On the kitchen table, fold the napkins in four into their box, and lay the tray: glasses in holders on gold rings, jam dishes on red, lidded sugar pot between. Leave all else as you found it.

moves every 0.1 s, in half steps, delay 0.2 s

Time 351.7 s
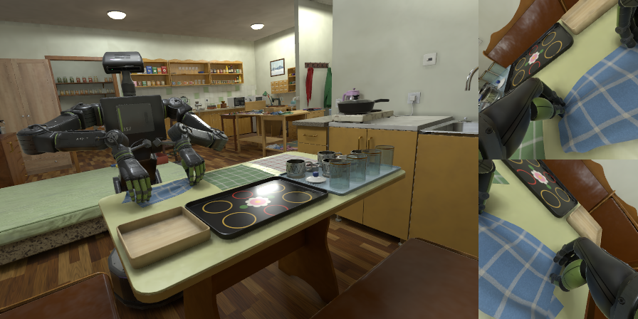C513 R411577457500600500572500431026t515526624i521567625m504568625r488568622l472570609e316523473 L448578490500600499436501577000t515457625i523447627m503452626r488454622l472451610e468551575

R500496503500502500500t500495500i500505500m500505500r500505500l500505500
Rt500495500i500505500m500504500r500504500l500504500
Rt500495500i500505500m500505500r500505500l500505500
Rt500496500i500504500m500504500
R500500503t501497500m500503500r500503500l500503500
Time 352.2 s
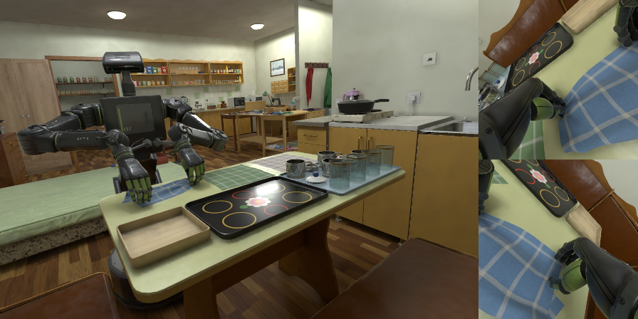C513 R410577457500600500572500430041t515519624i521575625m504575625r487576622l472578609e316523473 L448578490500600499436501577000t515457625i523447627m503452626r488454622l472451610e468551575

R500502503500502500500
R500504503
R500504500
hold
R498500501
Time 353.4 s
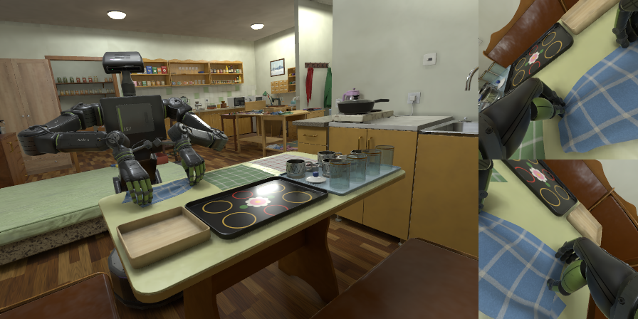C513 R411579457500600500571500429049t515515624i521579625m504579625r487580622l472582609e316524474 L448578490500600499436501577000t515457625i523447627m503452626r488454622l472451610e468551575

hold
Rt500500501i500501500
hold
R498508501
hold
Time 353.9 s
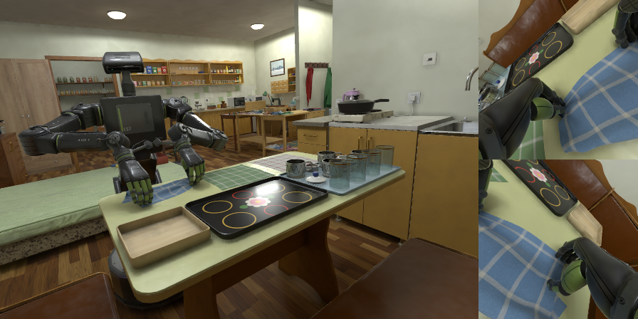C513 R411579457500600501571500430050t515514624i521579625m504579625r487580622l472582609e316524474 L447578490500600499436501577000t515457625i523447627m503452626r488454622l472451610e468551574

hold
R496508501t501500500
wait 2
Rt501500500
R497508503501500502500
hold
Rt502500500
hold
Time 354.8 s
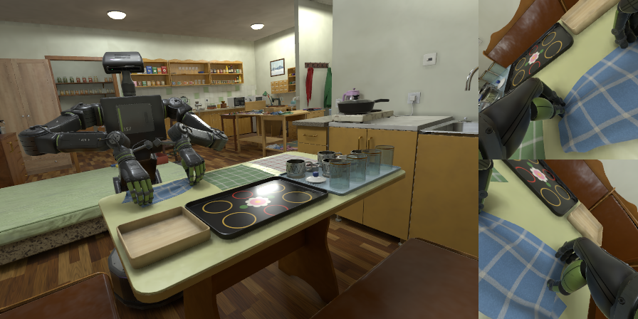C513 R411579457500600501571501430050t515514624i521580625m504579625r487580622l472582609e317524474 L448578490500600499436501577000t515457625i523447627m503452626r488454622l472451610e468551574

hold
hold
Ri499500500
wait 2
Rt501505500i500495500m500495500r500495500l501495500
Rt500505500
Rr500495500l500495500
R497508500t500505500i500495500m500495500r500495500l500495500
Rr500495500l500495500
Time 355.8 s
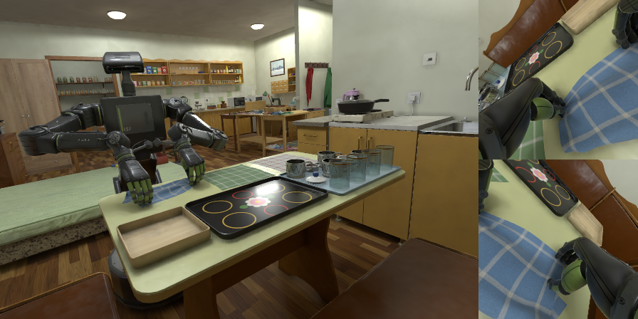C513 R411579457500600501571501430044t515516624i521576625m504575625r487576622l473577609e317524474 L448578490500600499436501577000t515457625i523447627m503452626r488454622l472451610e468551574

Rt500499500i500496500m500495500r500495500l500495500
Rt500499500i500496500m500495500r500494500l500495500
Ri500496500r500494500l500495500
R497508503500500503500i500496500m500495500r500494500l500495500
Ri500496500m500495500r500494500l500495500
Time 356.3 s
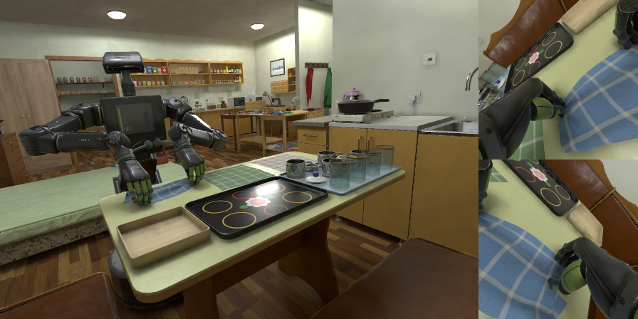C513 R411579457500600501571501430038t515517624i521571625m504568625r487567622l472570609e317524474 L448578490500600499436501577000t515457625i523447627m503452626r488454622l472451610e468551574

Ri501496500m500495500r500494500l500495500
Ri501496500m500495500r500494500l500495500
Ri500496500m500495500r500494500l500495500
R494510502i500496500m500495500r500494500l500495500
Ri500496500m500495500r500494500l500495500
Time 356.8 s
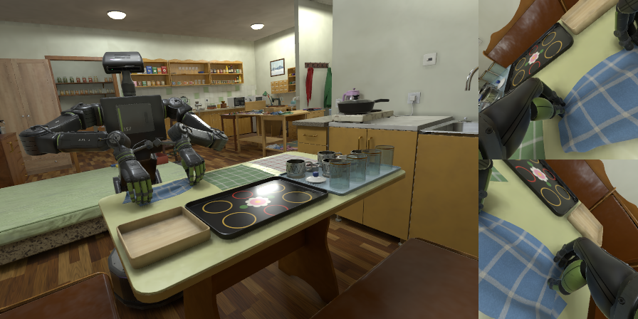C513 R411579457499600501571501430032t515517624i521566625m504561625r487558622l472562609e317524474 L448578490500600499436501577000t515457625i523447627m503452626r488454622l472451610e468551574

R494508502i500496500m500495500r500494500l500495500
Ri500496500m500495500r500494499l500495500
Ri500496500m500495500l501494500
Ri500496500m500495500l501494500
Ri500496500m500495500r500499500
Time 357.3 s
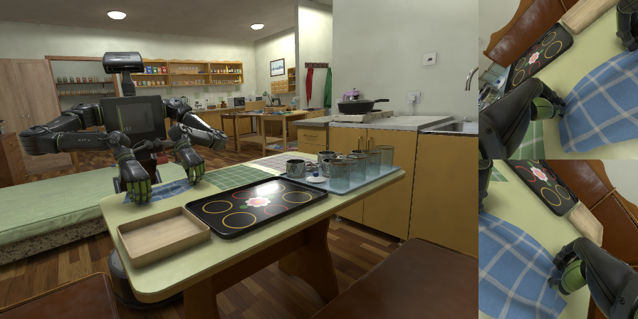C513 R411579457499600501571501430024t515517624i521560625m504554625r487549622l472554609e317524474 L448578490500600499436501577000t515457625i523447627m503452626r488454622l472451610e468551574

R496510501i500497500m500495500
Ri500497500
Ri500497501
R497508503i500497501
Ri500496500
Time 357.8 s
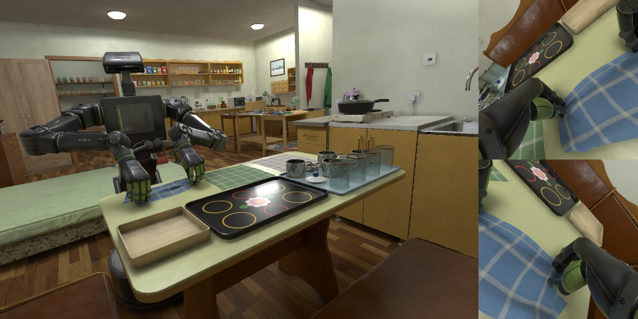C513 R411579457499600501571502430017t515517624i521553625m504546625r487547621l473549609e317524474 L448578490500600499436501577000t515457625i523447627m503452626r488454622l472451610e468551574

Ri500496499
Rt501514499i500498499m500499499
R494508502t501520497i500496498m500497498
Rt502525495i499494497m501496498
R497508500t502519496i499493498
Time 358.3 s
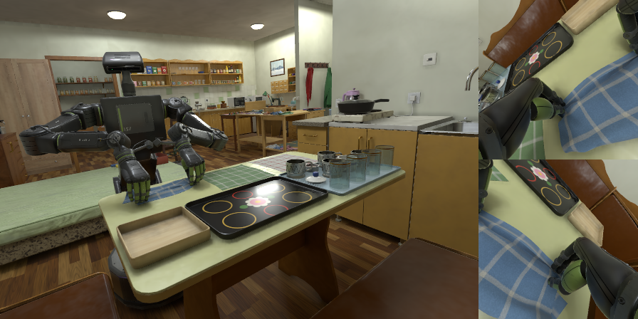C513 R411579457499600502571502430006t515525624i521547624m504545624r487547621l473549609e317524474 L447578490500600499436501577000t515457625i523447627m503452626r488454622l472451610e468551574

hold
Rt501514496
Rt501515496i500492497
hold
Rt501516495i499492496
hold
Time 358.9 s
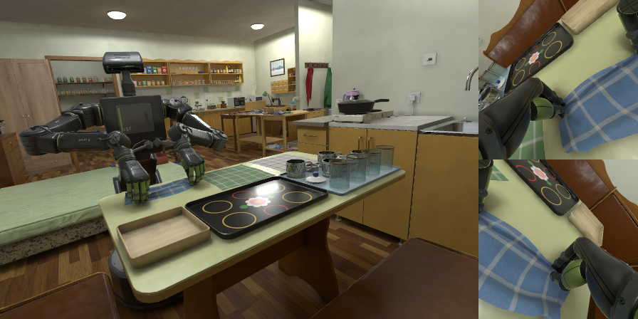C513 R411579457499600501571502430000t515530623i522546624m505545625r487547621l473549609e317524474 L447578490500600499436501577000t515457625i523447627m503452626r488454622l472451610e468551574

hold
Rt501516496
hold
L500498500
R498504501 L500494500
R498500501 L499488498
R497492503 L500482497
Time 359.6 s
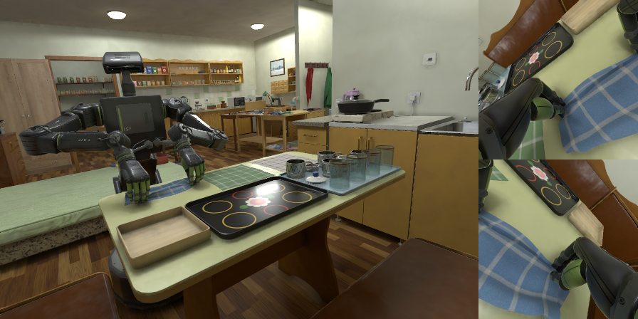C513 R411579457499600501571502430000t515532624i521547624m505546625r487547621l473549609e317524474 L448578490500600499436501577000t515457625i523447627m503452626r488454622l472451610e468551574

R497484503 L500476497
R498478501 L502472499
R498474501 L500470497500502500500
R496472501499502498500 L502466493500506500500
R497470500 L503464492500508500500
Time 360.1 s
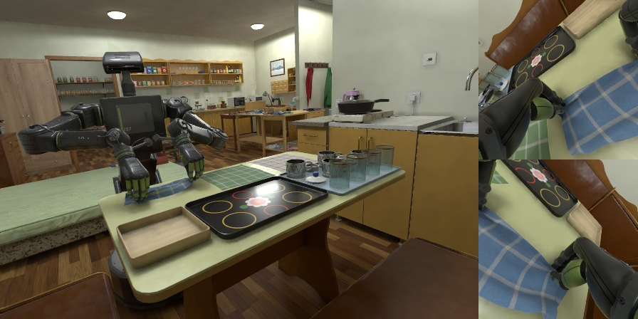C513 R411576457498600501571502430000t515532624i521547624m505547625r487547621l473549609e317523473 L448572489500600499437501577000t515457625i523447627m503452626r488454622l472451610e469549573

R497470500 L505464490501508502500
R497472500499500498500 L505466490503508500500
R496474501 L503466492502508499500
R496476501499502498500 L502472493500508500500
R498482501 L500480494
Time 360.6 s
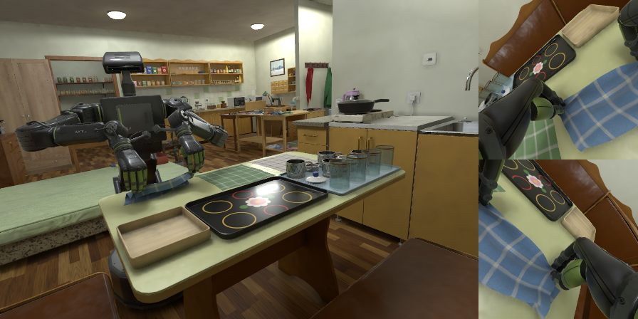C513 R410568457500600500571500429000t515532624i521547624m505547626r487547621l473549609e315519473 L449563486500600500443500582000t515456625i523447627m503452626r488454622l472451610e470544569

R500490500 L500488497
hold
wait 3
L498498501500502500500
R498494501 L498494501
R498490501 L500488500
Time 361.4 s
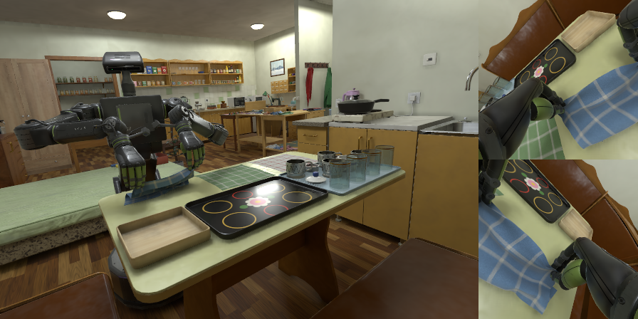C513 R410566457500600500570500429000t515532624i521547624m505547626r487547621l473549609e315519473 L449560485500600500444500583000t515456625i523447627m503452626r488454622l472451610e470543568

R499478498500502500500 L500478497500502500500
R502466496 L502468493500506500500
R503456495500502500500e507472496 L503458492500508500500
R502448493500504500500 L505450490500508500500e507468483
R502444493 L504444489500508500500
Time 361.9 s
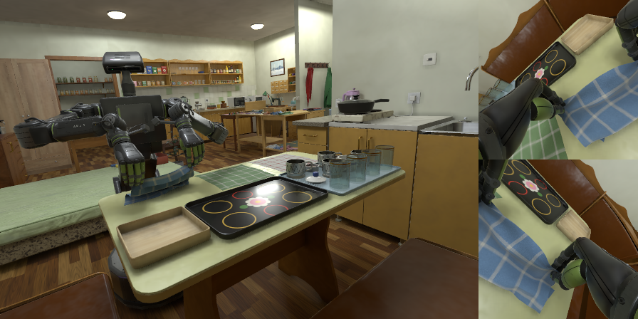C513 R410562456500600500569500428000t515532624i521547624m505547626r487547621l473549609e316517472 L449556484500600500447500585000t515456625i523447627m503452626r488454622l472451610e470541566

R502444493500504500500 L505444488500508500500
R503444492 L504446486500508500500
R503444492500502500500 L505446488500508500500
R504446489 L505446488500506500500
R505448488500502500500 L507448486499504498500
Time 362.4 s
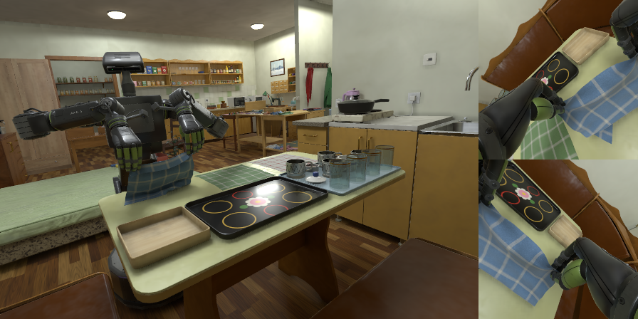C513 R411547453500600500567500426000t515532624i521547624m505547626r487547621l473549609e318508472 L451541480500600500454500589000t515456625i523447627m503452626r488454622l472451610e471530560

R508450488 L507450486
R508450488 L508452485500502500500
R506454489 L508454488
R506458489 L506456489498502501500
R506466492 L505466490
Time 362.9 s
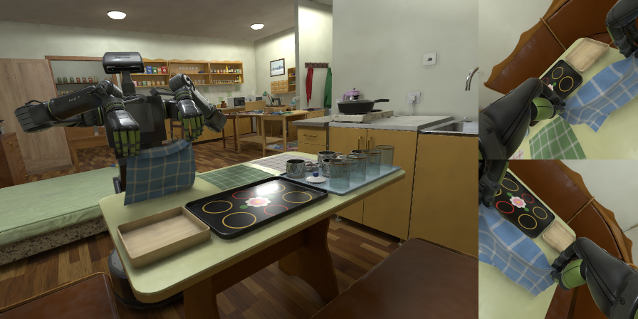C513 R413534449500600500566500425000t515532624i521547624m505547626r487547621l473549609e322502472 L453528476500600500457500590000t515456625i523447627m503452626r488454622l472451610e470522555

R503478495 L503478495
R500488497 L502488499
hold
hold
hold
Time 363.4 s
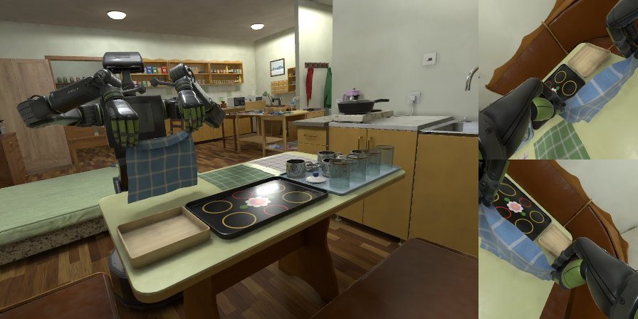C513 R414528447500600500566500425000t515532624i521547624m505547626r487547621l473549609e324500472 L454522474500600500457500590000t515456625i523447627m503452626r488454622l472451610e469518553

hold
hold
hold
hold
hold
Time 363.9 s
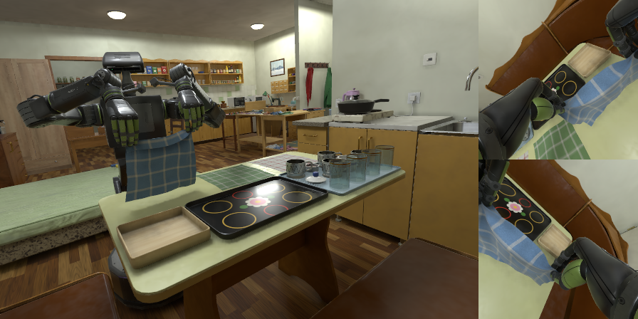C513 R414528447500600500566500425000t515532624i521547624m505547626r487547621l473549609e324499472 L454522474500600500457500590000t515456625i523447627m503452626r488454622l472451610e469518553

hold
hold
hold
hold
hold
